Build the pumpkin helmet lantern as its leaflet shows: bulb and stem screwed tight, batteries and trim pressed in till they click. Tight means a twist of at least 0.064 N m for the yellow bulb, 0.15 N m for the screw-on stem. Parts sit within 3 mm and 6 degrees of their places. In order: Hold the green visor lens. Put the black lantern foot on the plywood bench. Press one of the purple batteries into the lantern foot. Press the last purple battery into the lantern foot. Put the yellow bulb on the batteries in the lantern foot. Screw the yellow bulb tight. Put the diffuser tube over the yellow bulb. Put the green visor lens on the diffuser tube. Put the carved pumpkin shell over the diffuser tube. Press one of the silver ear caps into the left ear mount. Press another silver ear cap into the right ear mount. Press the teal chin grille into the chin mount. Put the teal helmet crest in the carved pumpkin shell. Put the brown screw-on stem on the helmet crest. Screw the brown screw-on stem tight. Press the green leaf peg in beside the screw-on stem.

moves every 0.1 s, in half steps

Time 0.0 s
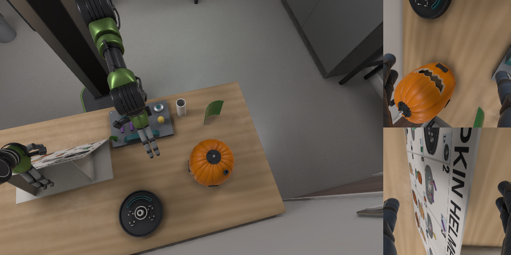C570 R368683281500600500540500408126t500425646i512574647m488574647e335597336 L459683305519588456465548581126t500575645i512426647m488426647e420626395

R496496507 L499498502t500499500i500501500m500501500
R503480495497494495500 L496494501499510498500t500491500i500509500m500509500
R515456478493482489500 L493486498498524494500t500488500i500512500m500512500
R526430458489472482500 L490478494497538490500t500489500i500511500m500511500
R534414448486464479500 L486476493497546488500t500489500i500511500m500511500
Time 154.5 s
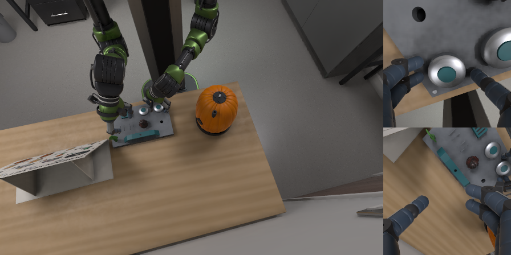C570 R434678319500600500536500593049t500466646i512532646m488532647e417673401 L456733362500600500404500527062t500540645i512461647m488461646e511674435

hold
hold
Rt500493500i500507500m500507499 L501502502t500495500i500505500m500505500
hold
Rt500494500
Rm500503500 Lt500495500i500505500m500505500
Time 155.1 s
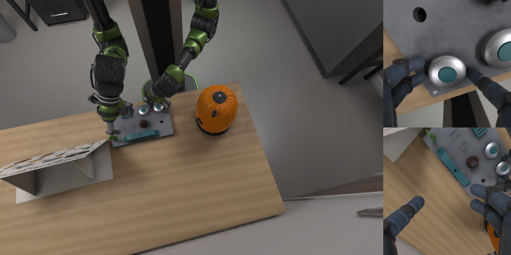C570 R434678319500600500536500593061t500460646i512538646m488539646e417673401 L456733362500600500404500527055t500536645i512463646m488465646e511674435

Lt500495500i500505500m500505500
Li500500501
Lt500495500i500499500m500505500
Lt500496500m500505500
Lt500501500
Lt500491498i500508499m500507499
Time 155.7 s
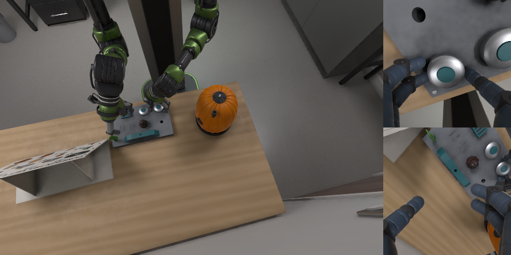C570 R434678319500600500536500593062t500460646i512539646m488539646e417673401 L456733362500600500404500527048t500531645i512464646m488469646e511674435

Lt500481494i500516497m500515496
Lt500473490i500522495m500521494
R504512515500504500500 L501494502i500517496m500521494
R510536539500508500500 L501480502t500474491i500518496m500522494
R513562565502512499500 L506454500501498504500m500523494
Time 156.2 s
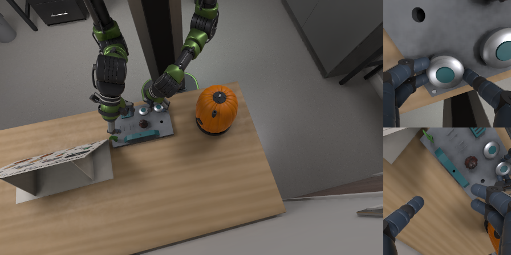C570 R435681322500600500538500592062t500460646i512539646m488539646e416673403 L456732362500600500404500527041t500528644i512470646m488470646e511674435

R512580586500516500500 L514426496503494505500t500475492
R509590597500518500500 L528406487509488512500
R507594599498518501500 L541396475515480519500
R507596599500516500500 L554396461519472526500
R509596599500512500500 L562398451523468531500
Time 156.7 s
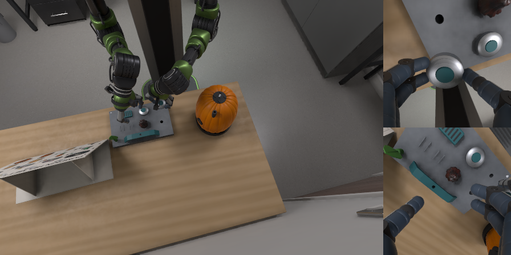C570 R437698339500600500548500588062t500460646i512539646m488539646e409675423 L462714358489599507402488516041t500528644i512469646m488470646e512674433

R510594601500510500500 L566402446524468535500
R508592603 L571404440522470536500
R505588592500504500500 L577404439520470538500
R502584570 L583404437518470539500
R501568543 L591404435518470539500
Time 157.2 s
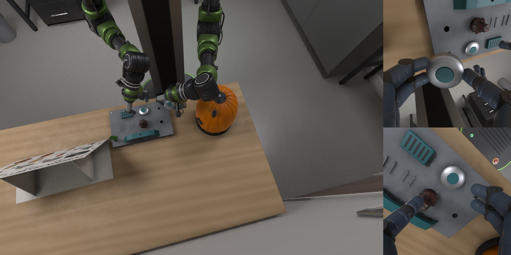C570 R438715356500600500551500586062t500460646i512539646m488539646e397673439 L475696347463592515407463493041t500527644i512469646m488470646e515673425

R500546525 L599404435516472539500
L606408439516472539500
L613412444515472542500
L619418450515470542500
L628424458514470540500
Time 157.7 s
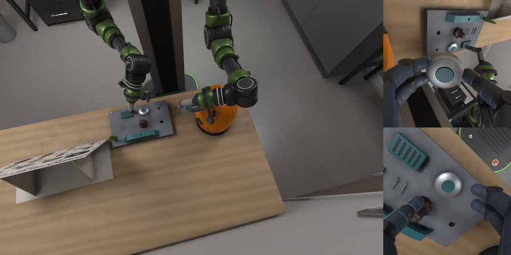C570 R438719357500600500551500586062t500460646i512539646m488539646e395672441 L495679336437576515423442472041t500527644i512469646m488470646e523669414

L634434467516470539500
L640446476516470539500
L642460484516468539500
L642476496516468537500
L640494507515466535500
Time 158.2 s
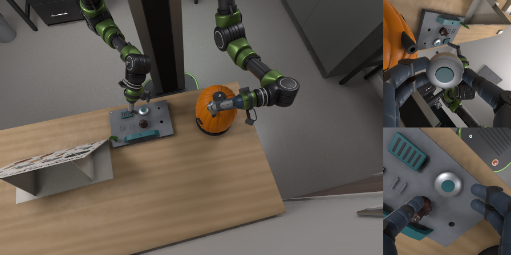C570 R438719357500600500551500586062t500460646i512539646m488539646e395672441 L521670331418557507448430452041t500527644i512469646m488470646e535666411

L636512521517464535500
L630528530517464535500
L623544542517462533500
L613558553517462533500
L603572564518462530500
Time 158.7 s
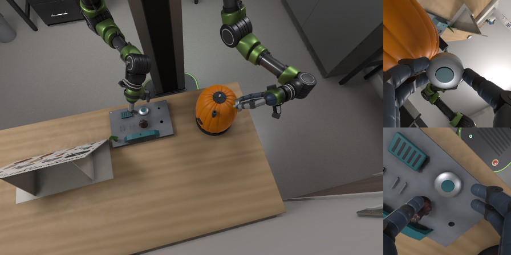C570 R438719357500600500551500586062t500460646i512539646m488539646e395672441 L545676337407537490478428435041t500527644i512469646m488470646e542667418

L591582573518462530500
L577594583518460530500
L563602591518460528500
L549608599518460528500
L533610603518462528500
